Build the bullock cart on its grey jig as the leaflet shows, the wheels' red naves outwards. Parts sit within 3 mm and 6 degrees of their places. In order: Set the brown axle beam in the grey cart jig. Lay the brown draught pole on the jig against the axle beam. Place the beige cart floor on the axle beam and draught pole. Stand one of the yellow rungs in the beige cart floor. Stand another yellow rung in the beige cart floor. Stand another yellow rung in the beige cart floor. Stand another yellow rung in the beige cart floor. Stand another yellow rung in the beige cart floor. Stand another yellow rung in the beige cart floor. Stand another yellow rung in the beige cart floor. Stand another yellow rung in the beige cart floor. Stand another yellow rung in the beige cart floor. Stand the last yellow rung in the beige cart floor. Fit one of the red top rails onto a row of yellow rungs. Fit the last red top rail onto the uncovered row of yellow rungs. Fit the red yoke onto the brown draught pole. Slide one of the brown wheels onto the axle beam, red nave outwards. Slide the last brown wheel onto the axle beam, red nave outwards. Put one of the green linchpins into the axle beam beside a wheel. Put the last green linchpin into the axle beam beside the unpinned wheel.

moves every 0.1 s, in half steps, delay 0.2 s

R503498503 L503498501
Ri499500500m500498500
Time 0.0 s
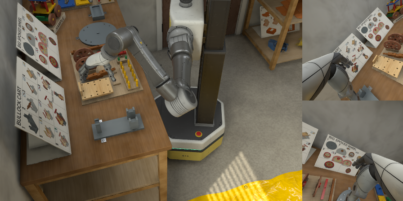C548 R400706608500600500400500510104t509490633i525612635m507613635r489613631e453682684 L437725488501600500599499490104t509510633i525388635m507387635r489387631e521735461

Ri497500500m499479498r500489501
Ri494500500m498453484r499455493
Ri493500499m500442458r499437468
Rm501458454r500446443
Rm502482467r501475449
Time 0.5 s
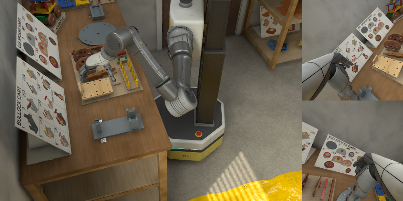C548 R400706608500600500400500510082t509490633i519612635m505565618r488568623e453682684 L437725488501600500599499490104t509510633i525388635m507387635r489387631e521735461

Rr501494476
Rm500499493r501499493
Rm500500495r501501497
hold
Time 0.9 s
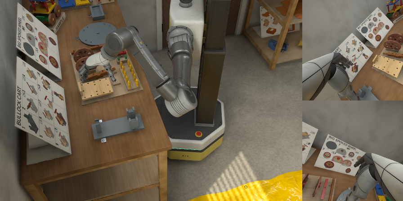C548 R400706608500600500400500510074t509490633i517612634m506547583r489542574e453682684 L437725488501600500599499490104t509510633i525388635m507387635r489387631e521735461

hold
hold
B499501502
B495506507
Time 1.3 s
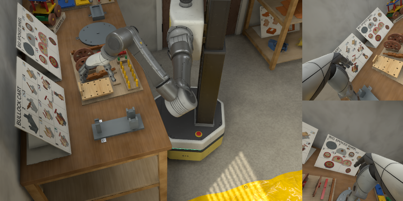C548 R400706608500600500400500510074t509490633i517612634m507547581r490544571e453682684 L437725488501600500599499490104t509510633i525388635m507387635r489387631e521735461

B489514515
R506496495 B482523524
B476530533
B470536541
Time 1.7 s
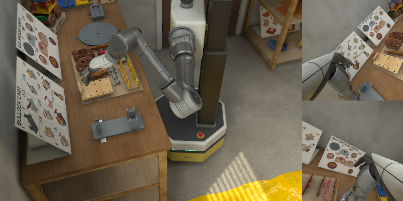C548 R404707597500600500400501506074t509490633i517612634m507547581r490544571e454682674 L446725478501600500600499494104t509510633i525388635m507387635r489387631e531735454

B465541547
L502496505 B461546552
B458550557
B456552560
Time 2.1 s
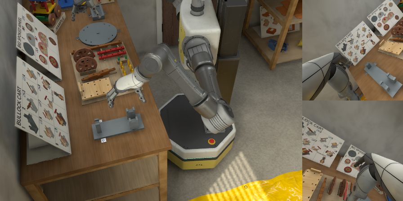C548 R421706559500600500400500492074t509490633i517612634m507547581r490544571e460682643 L478725447501600501600499508104t509510633i525388635m507387635r489387631e566735435

B454553561
B454553561
B456551559
B458549557
